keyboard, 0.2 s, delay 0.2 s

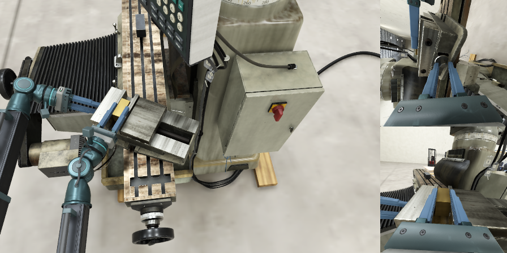R -193 796 512, 35 4 94, 94 0 -35, 32. L -289 866 553, 94 33 -7, -34 90 -29, 23. Camera 898, 4 87 49, 100 -5 0

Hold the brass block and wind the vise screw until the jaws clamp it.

R> x32 L> a2 s1 k11 q4 j1 z10
